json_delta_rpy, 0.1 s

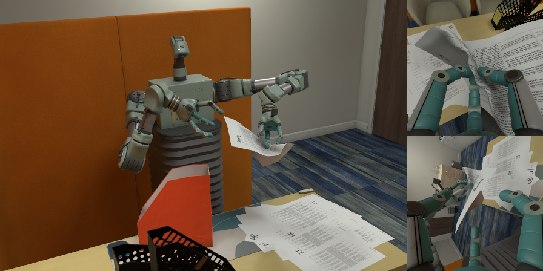R 483 -33 452, 36 78 -51, -32 -40 -86, 91, tips 0 -53 147, 46 27 147, -46 27 147. L 540 181 331, 62 -36 -69, 2 -88 48, 1, tips 0 13 143, 9 -5 143, 2 -1 144. Camera 1795 -607 928, -87 35 -34, 39 92 -4

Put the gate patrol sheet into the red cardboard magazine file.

{"right": {"position": {"x": -1.7, "y": 8.6, "z": -7.2}, "rotation": {"roll": 0.6, "pitch": 0.0, "yaw": -0.4}, "grip": 0.59, "thumb": {"thumb_x": 0.0, "thumb_y": 1.6, "thumb_z": 0.0}, "index": {"index_x": -1.3, "index_y": -0.7, "index_z": 0.0}, "middle": {"middle_x": 1.2, "middle_y": -0.4, "middle_z": 0.0}}, "left": {"grip": 0.24}}
